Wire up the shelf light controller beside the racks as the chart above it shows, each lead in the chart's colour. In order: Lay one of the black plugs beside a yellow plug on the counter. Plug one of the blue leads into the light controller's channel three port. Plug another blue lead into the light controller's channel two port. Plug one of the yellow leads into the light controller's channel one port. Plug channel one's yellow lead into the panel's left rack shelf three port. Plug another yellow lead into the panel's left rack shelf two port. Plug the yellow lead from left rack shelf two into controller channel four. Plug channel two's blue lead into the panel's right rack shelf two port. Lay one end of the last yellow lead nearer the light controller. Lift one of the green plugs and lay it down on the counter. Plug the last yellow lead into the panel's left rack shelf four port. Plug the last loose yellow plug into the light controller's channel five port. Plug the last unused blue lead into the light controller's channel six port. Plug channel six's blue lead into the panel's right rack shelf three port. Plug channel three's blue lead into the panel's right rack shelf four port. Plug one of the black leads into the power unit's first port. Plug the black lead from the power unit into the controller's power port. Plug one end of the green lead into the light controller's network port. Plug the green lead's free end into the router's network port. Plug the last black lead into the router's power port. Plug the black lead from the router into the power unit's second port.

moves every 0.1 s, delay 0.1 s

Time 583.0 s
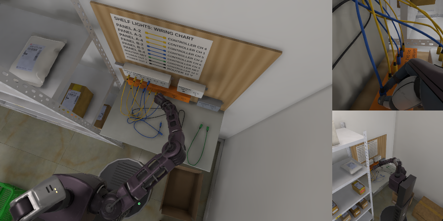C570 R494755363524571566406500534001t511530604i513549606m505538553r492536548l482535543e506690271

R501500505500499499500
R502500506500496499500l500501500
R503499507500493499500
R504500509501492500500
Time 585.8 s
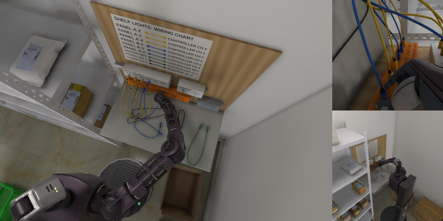C570 R494755365528571564408500540013t512521605i512558606m505536558r492533552l482534547e505690272

R496486489500499500500m500500502r500500503l500500501
R494483482500498500500m500500502l501499502
R493486468500495500500
R493491450500491499500
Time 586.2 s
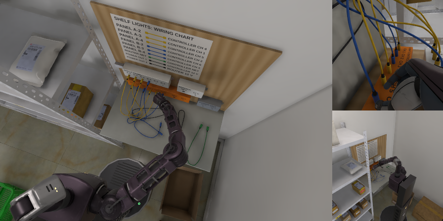C570 R492750360527571565408500538012t513522604i513557605m505536561r492533555l482533549e507685268

R495502438500489500500m500501501
R497516435500489500500
R500531441500489500500
R502542448500488500500
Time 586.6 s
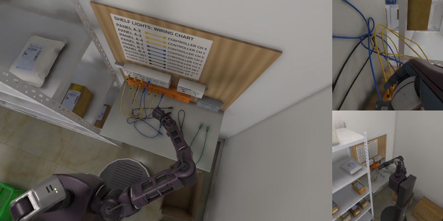C570 R490753337518570569403500525012t513522604i513557605m505537562r492534555l482533550e517683251

R503544459500489500500
R502536475500491500500
R501524488500494500500
hold
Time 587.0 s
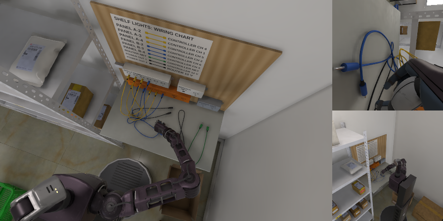C570 R491768323508570571401500512012t513522604i513557605m505537562r492534555l482533550e521695239

R499503499
hold
hold
R498507500499505504500
R497514500499509507500
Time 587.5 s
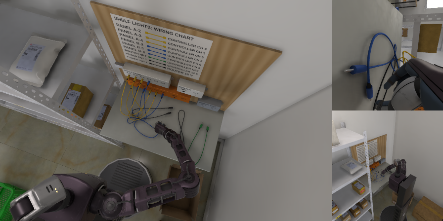C570 R491770323508570571401500511012t513522604i513557605m505537562r492534555l482533550e520698239

R497517500500508506500
R498513499
R499509499
R499507500
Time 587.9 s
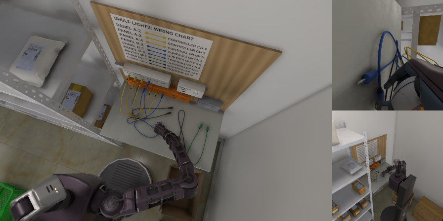C570 R490776322509571570402493519012t513522604i513557605m505537562r492534555l482533550e520704238

hold
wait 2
R499502500t503500500
R499503500t503505500i500495500
Rt503505500
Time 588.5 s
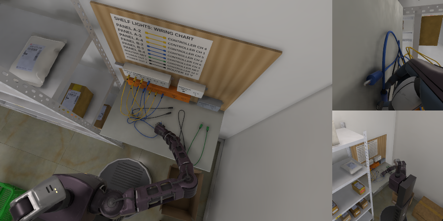C570 R490777322509571570402493519012t510522604i513557605m505537562r492534555l482533550e520706238

Ri500495500
Rt503505500i501494500
Rt503505500i501494500
Rt503505500i501493499
